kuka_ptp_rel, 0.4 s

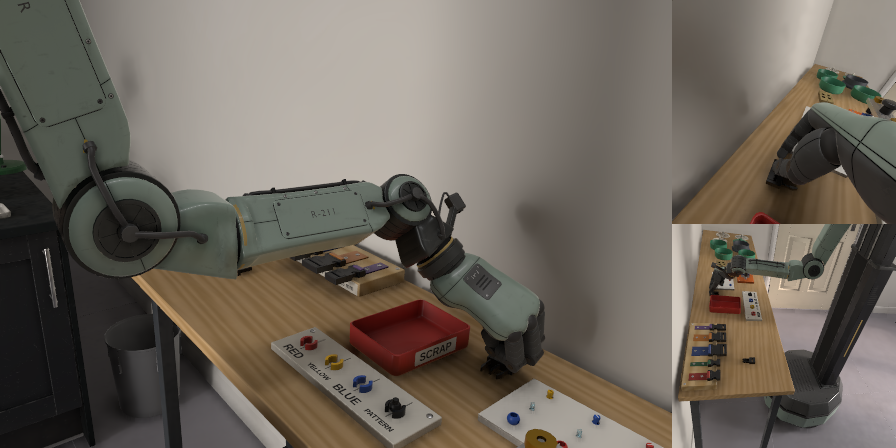R joints 9 9 81 -38 -63 96, 630 -195 32, 41 -2 -91, 3 -100 4, 0, tips 20 44 149, 22 68 150, 7 53 89, -13 48 80. Torso joints 730. Camera 9 -523 437, 63 71 -33, 76 -65 3

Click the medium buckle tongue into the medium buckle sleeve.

PTP_REL {A1 0.37, A2 -1.29, A3 2.22, A4 0.42, A5 -0.50, A6 -0.96}
GRIP(0.4)
